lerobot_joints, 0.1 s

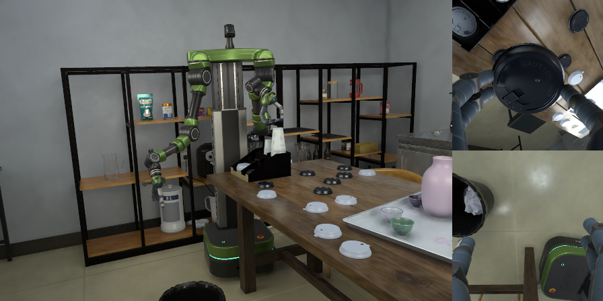R joints 47 16 62 40 -62 103, 464 -545 693, 0 0 -100, -97 -26 0, 126, tips 0 -74 145, 12 73 147, -12 73 147. L joints -28 20 128 -56 -110 -137, 522 116 1116, 28 10 -96, 60 76 25, 77, tips 0 48 146, 12 -46 147, -12 -46 147. Torso joints 639. Base. Camera 2313 -525 1276, -97 20 -17, 21 98 -5
{"right_j1.pos": 47.3, "right_j2.pos": 15.7, "right_j3.pos": 61.6, "right_j4.pos": 39.8, "right_j5.pos": -62.5, "right_j6.pos": 103.4, "right_grip.pos": 100, "right_thumb_x.pos": 0.0, "right_thumb_y.pos": -74.4, "right_thumb_z.pos": 145.5, "right_index_x.pos": 11.5, "right_index_y.pos": 73.3, "right_index_z.pos": 146.5, "right_middle_x.pos": -11.5, "right_middle_y.pos": 72.9, "right_middle_z.pos": 147.0, "left_j1.pos": -28.1, "left_j2.pos": 20.3, "left_j3.pos": 127.5, "left_j4.pos": -56.2, "left_j5.pos": -110.1, "left_j6.pos": -136.7, "left_grip.pos": 61, "left_thumb_x.pos": 0.0, "left_thumb_y.pos": 48.4, "left_thumb_z.pos": 145.6, "left_index_x.pos": 11.5, "left_index_y.pos": -46.4, "left_index_z.pos": 146.6, "left_middle_x.pos": -11.5, "left_middle_y.pos": -45.8, "left_middle_z.pos": 146.6, "t1.pos": 639.2, "forward.pos": 0.0, "left.pos": 0.0, "turn_left.pos": 0.0}

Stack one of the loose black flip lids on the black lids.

{"right_j1.pos": 47.3, "right_j2.pos": 15.7, "right_j3.pos": 61.6, "right_j4.pos": 39.8, "right_j5.pos": -62.5, "right_j6.pos": 103.4, "right_grip.pos": 100, "right_thumb_x.pos": 0.0, "right_thumb_y.pos": -74.7, "right_thumb_z.pos": 145.3, "right_index_x.pos": 11.5, "right_index_y.pos": 73.9, "right_index_z.pos": 146.5, "right_middle_x.pos": -11.5, "right_middle_y.pos": 73.3, "right_middle_z.pos": 146.9, "left_j1.pos": -32.1, "left_j2.pos": 14.7, "left_j3.pos": 125.7, "left_j4.pos": -51.8, "left_j5.pos": -110.2, "left_j6.pos": -129.1, "left_grip.pos": 50, "left_thumb_x.pos": 0.0, "left_thumb_y.pos": 39.8, "left_thumb_z.pos": 145.6, "left_index_x.pos": 11.5, "left_index_y.pos": -36.9, "left_index_z.pos": 146.5, "left_middle_x.pos": -11.5, "left_middle_y.pos": -40.5, "left_middle_z.pos": 146.6, "t1.pos": 639.2, "forward.pos": 0.1, "left.pos": 0.2, "turn_left.pos": 0.0}
